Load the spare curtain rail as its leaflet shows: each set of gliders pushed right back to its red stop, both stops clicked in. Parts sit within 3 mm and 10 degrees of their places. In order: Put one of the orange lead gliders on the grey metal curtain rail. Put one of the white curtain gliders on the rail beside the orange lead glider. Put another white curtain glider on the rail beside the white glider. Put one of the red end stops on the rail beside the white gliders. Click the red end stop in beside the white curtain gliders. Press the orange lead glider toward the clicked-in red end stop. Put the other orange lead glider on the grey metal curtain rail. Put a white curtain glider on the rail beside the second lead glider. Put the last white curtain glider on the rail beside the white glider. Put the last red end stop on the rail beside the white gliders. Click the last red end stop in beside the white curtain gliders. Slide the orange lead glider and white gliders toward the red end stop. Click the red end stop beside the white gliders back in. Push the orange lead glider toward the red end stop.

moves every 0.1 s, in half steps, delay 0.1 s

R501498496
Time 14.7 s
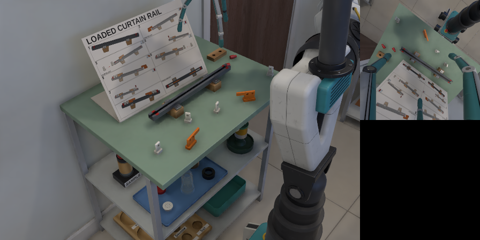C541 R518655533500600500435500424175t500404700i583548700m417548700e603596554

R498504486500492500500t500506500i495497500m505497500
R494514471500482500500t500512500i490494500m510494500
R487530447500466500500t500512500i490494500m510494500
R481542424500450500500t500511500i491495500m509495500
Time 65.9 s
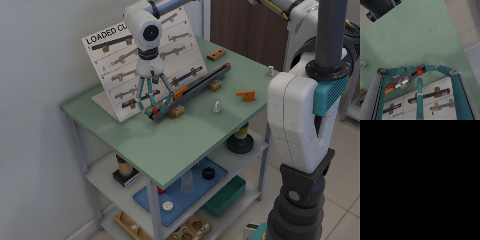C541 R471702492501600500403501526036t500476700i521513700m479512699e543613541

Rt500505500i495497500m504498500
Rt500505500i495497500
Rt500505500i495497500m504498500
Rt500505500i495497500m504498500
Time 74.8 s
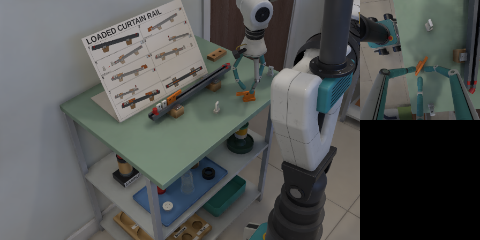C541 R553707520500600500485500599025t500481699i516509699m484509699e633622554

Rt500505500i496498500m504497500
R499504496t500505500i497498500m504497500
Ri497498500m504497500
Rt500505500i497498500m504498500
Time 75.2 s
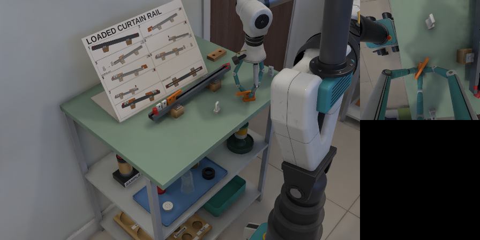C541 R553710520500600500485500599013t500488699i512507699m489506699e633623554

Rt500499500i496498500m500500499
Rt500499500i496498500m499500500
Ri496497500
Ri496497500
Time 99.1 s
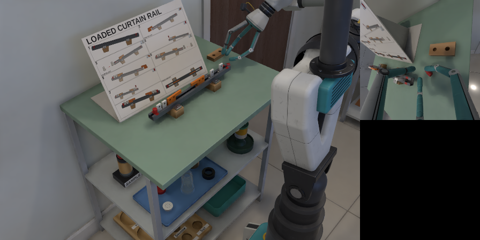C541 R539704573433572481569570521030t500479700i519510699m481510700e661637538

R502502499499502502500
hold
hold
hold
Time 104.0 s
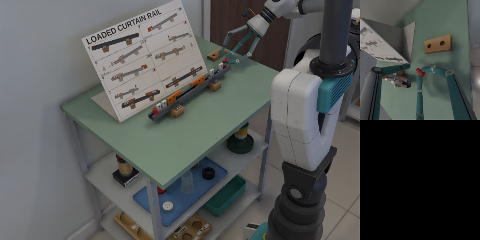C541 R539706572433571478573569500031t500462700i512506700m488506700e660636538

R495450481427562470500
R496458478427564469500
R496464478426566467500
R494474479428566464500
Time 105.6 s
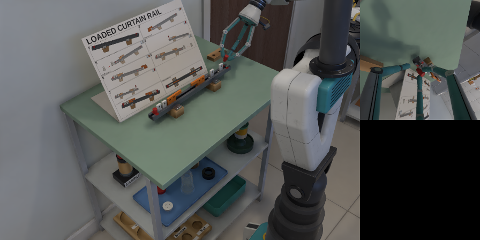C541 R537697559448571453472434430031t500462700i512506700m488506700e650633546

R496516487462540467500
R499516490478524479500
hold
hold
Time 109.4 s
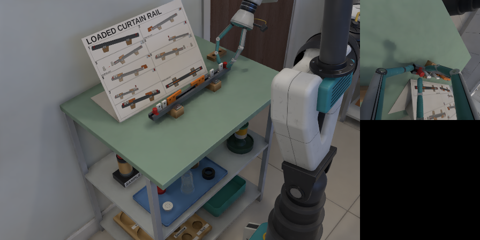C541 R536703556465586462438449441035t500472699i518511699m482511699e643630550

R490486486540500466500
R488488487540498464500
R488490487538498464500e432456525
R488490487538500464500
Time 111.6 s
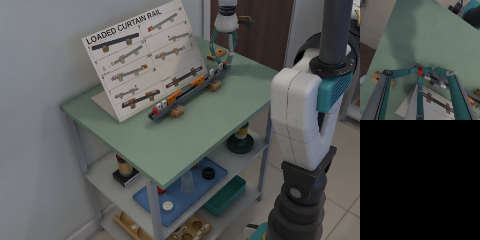C541 R535701555500600500429500430014t500488700i512507699m488507699e623618557

Rt500507497i492495497m508495497
R499498496t500522491i475486488m526485488
Rt500529487i469482483m534481482
hold
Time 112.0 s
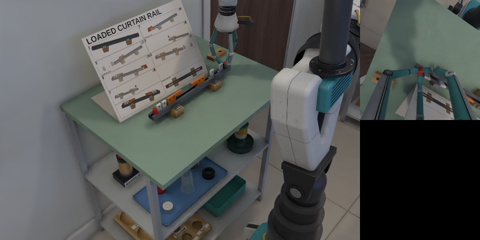C541 R535701555500600500429500430010t500490699i510506699m489506699e623618557

R499500496t500526489i470482484m532481483
R501506496t500528487i465479480m536478479
R501512496t500532485i461477477m540476476
R501518498t500535482i457475473m544474472
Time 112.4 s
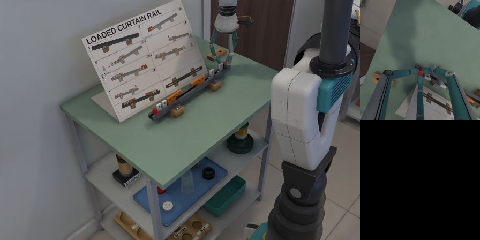C541 R535702555500600500429500430009t500490698i510506698m490506699e623618557

R501520498t500535483
Ri458476474
R499514498i458476474m543475473
R499506498
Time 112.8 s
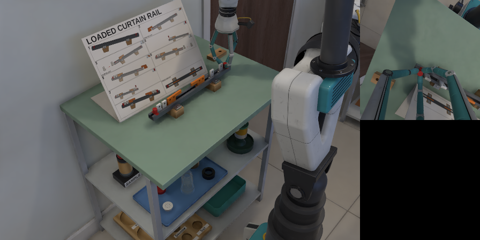C541 R535702555500600500429500430009t500490698i510505698m490506698e623618557

R499500496
R501494496
R501490496
hold
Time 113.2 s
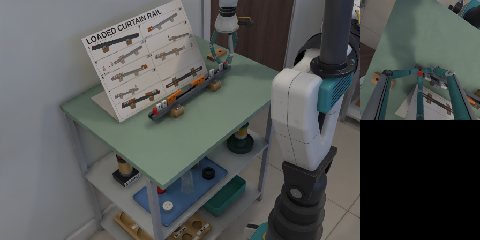C541 R535702555500600500429500430009t500491698i510506698m490506698e623618557

hold
Rt500529487i465480480m536479480
Rt500525490i470482484m531481484
hold
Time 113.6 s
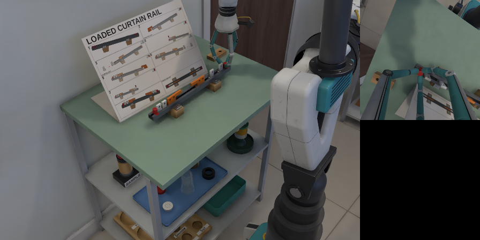C541 R535702555500600500429500430009t500490698i510506698m490507698e623618557

Rt500519493i477486489m525485489
R499496496t500507498i492495497m509495497
R499498496t500500499i500501500m500501500
Rt500499500i501501500m499501500
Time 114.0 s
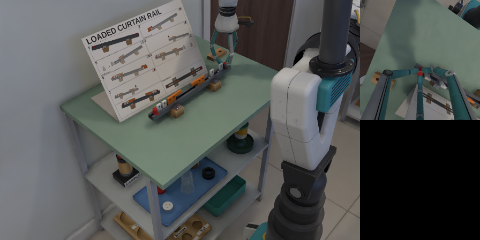C541 R535702555500600500429500430011t500489699i510506699m489506699e623618557

R499496498t500499499i501501499m499501499
R501482498t500499499i501501499m499501499
R501466498t500496500i504503500m496503500
R501458498t500494501i505503501
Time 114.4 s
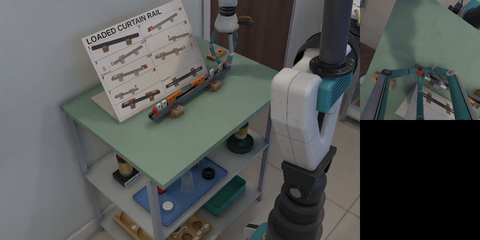C541 R535701555500600500429500430016t500486698i512507698m487508698e623618556

R501458496m496502501
R501472498t500497501
hold
R499492498
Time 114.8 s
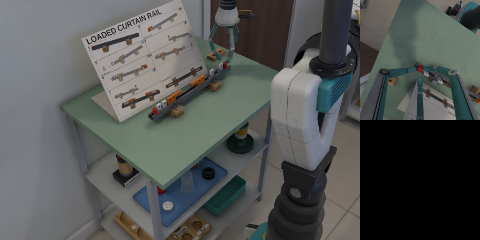C541 R535695555500600500429500430026t500480699i517510699m483510699e624616556

Rt500499500i501500500
hold
hold
R490494486500482500500t500497500i503502500m497502500e494490500
R478490475500462500500
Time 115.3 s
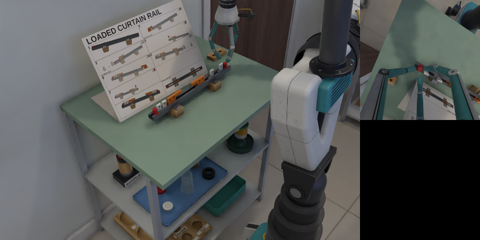C541 R535695555500600500429500430028t500479699i518510699m483510699e623616556

R464490460500436500500
R454490448500420500500
R449494444500410500500
R446496440500406500500
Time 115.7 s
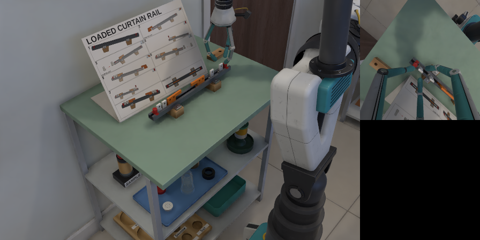C541 R529693550500600500457500410034t500477699i520512699m480512699e616613557

R444498441501404502500e439488505
R444496441501404502500
R446496440501404502500
R446496440500404500500
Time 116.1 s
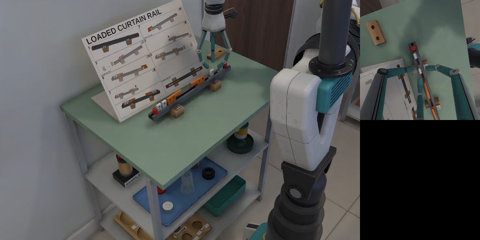C541 R520693541500600500509500400034t500477699i520512699m480512699e605611558

R446496440500406500500
R449496444500412500500e439494498
R460506455500430500500
R472516468500450500500
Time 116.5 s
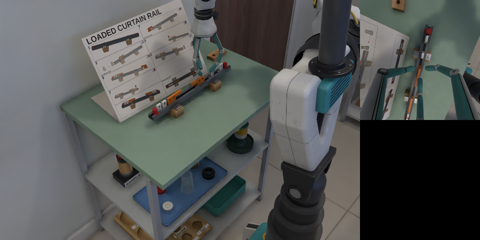C541 R512693532500600500557500418034t500477699i520512699m480512699e594610558

R487518483500472500500
R493510491
hold
hold
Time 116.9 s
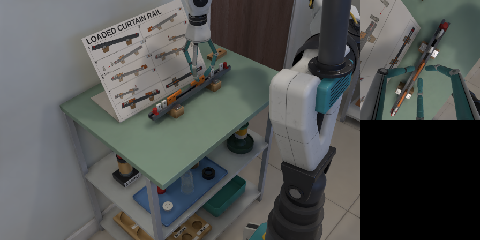C541 R509696529501600500570500429034t500477699i520512699m480512699e591611558

hold
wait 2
R501512498t500505500i496498500m504497500
R501524498501498502500
R503534497t500505500m504497500
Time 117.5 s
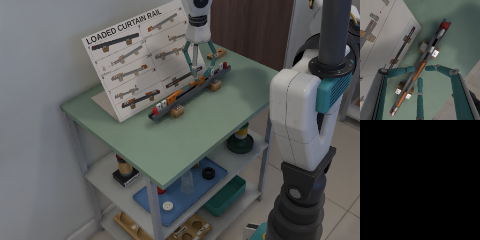C541 R509697529500600500571500429027t500480699i518510699m483510699e591612558

R501532498t500505500i496498500m504498500
R501522498500500500500t500505500i497498500m504498500
Rt500505500i496498500m504498500
Rt500505500i497498500m504498500
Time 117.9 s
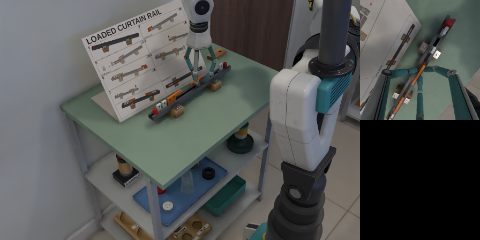C541 R509702529500600500571500430017t500486699i514508699m487507699e591614559

Rt500505500i497498500m504498500
Rt500505500i497498500m504497500
Rt500499500i496498500m500499500
Rt500499500i496497500
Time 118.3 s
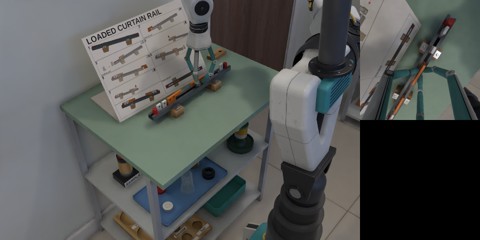C541 R509702529500600500571500429011t500489700i511507700m490506700e591614559

Ri496497500
Ri496497500
Ri495497500
Rt500506498i495497498m505497498
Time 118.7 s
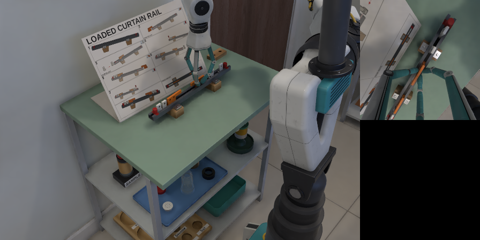C541 R509702529500600500571500429010t500488700i507505700m489506700e591614559

Rt500511496i490493495m512493495
Rt500516494i485490492m517490493
Ri487488492m514491494
R505498505t500515495i487488493m511491495
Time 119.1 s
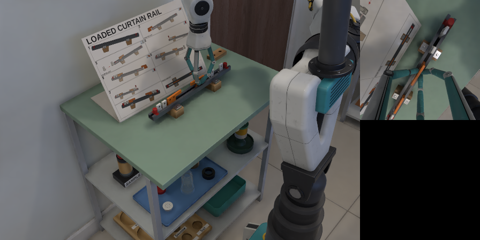C541 R509702529500600500571500429003t500490699i504505699m495505698e591614559

R516498514m510490495
R528498525t500514495i488488493
R536496532
R539496535i489487493
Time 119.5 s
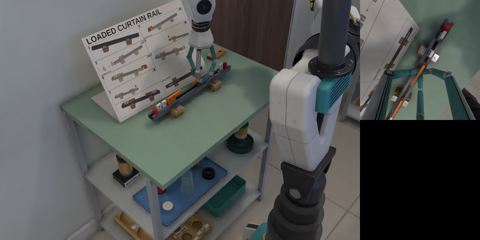C541 R513702532500600500571500429003t500490699i504504698m494504698e596615559

R539498535
R539498535e552508500
R537498535e549504499
R534498532i490486494m509489496
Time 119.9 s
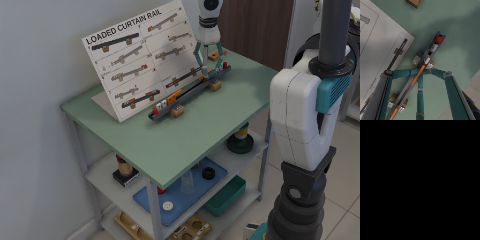C541 R519702538500600500571500429003t500490699i504504698m494504698e604616559

R528498525
R519498515
R513498511
hold
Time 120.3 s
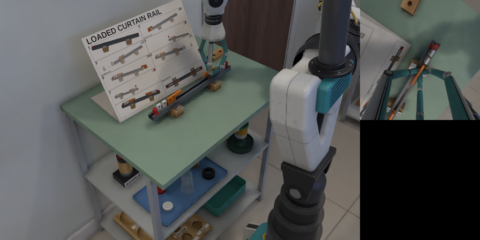C541 R522702541499600499571500430003t500489699i503504698m493503699e609616559

Ri492486494m510490494
hold
hold
Rt500508498i496493498m505495498
R505496503t500499500i500500501m500500501
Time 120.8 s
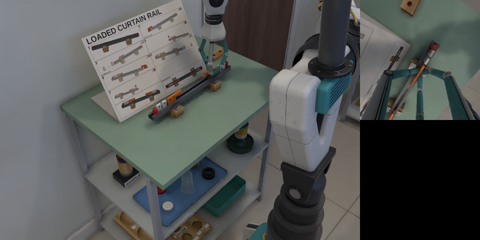C541 R522702542499600500571500430003t500489699i503504698m493504698e609616559

R505494503i501500500m499500500
R502490501t500499500i503500500m499500500
R499472498t500499499i503501499m499500499
R493450491t500498500i503501500m498501500
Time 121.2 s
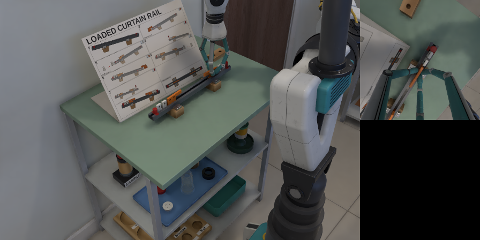C541 R523701543500600500571500429008t500487700i505505699m491505699e610616559

R480430472t500491500i512505500m492505500
R463420450t500486500i516507501m487508500
R447418428t500483500i519509501m485509500e438454494
R437422416t500490500
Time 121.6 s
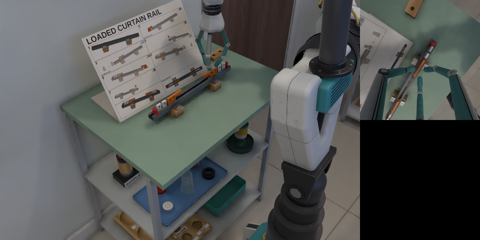C541 R518689537500600500571500429038t500472699i520512699m479512699e604611558

R437428416t500496500m494503500
R441436421
R453448436
R464460452
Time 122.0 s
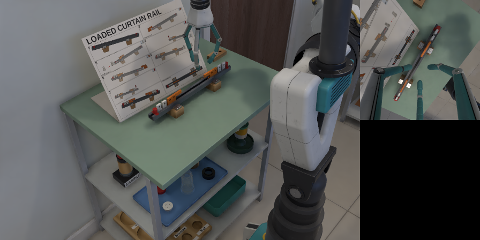C541 R508679524500600500571500429050t500468699i527516700m473515699e591604556

R481474470
R491486484
hold
hold
